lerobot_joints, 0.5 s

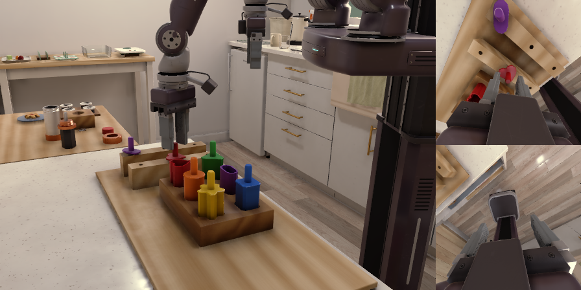R joints -22 9 21 135 0 16 22, 284 -99 241, 0 0 -100, 0 -100 0, 94. L joints 3 44 32 78 0 26 -40, 486 213 106, 0 0 -100, -61 -80 0, 36. Torso joints 834. Base. Camera 406 1091 397, -2 -95 -32, -100 2 1
{"right_j1.pos": -22.1, "right_j2.pos": 8.8, "right_j3.pos": 20.5, "right_j4.pos": 134.7, "right_j5.pos": -0.2, "right_j6.pos": 16.0, "right_j7.pos": 22.2, "right_grip.pos": 100, "left_j1.pos": 3.2, "left_j2.pos": 43.8, "left_j3.pos": 32.1, "left_j4.pos": 77.5, "left_j5.pos": -0.2, "left_j6.pos": 26.3, "left_j7.pos": -40.2, "left_grip.pos": 39, "t1.pos": 833.6, "forward.pos": 0.0, "left.pos": 0.0, "turn_left.pos": 0.0}

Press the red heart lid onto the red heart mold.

{"right_j1.pos": -22.1, "right_j2.pos": 8.8, "right_j3.pos": 20.6, "right_j4.pos": 134.7, "right_j5.pos": -0.2, "right_j6.pos": 16.0, "right_j7.pos": 22.2, "right_grip.pos": 100, "left_j1.pos": 3.2, "left_j2.pos": 47.1, "left_j3.pos": 32.6, "left_j4.pos": 75.5, "left_j5.pos": -0.2, "left_j6.pos": 24.4, "left_j7.pos": -40.2, "left_grip.pos": 38, "t1.pos": 833.6, "forward.pos": 0.1, "left.pos": 0.0, "turn_left.pos": 0.0}
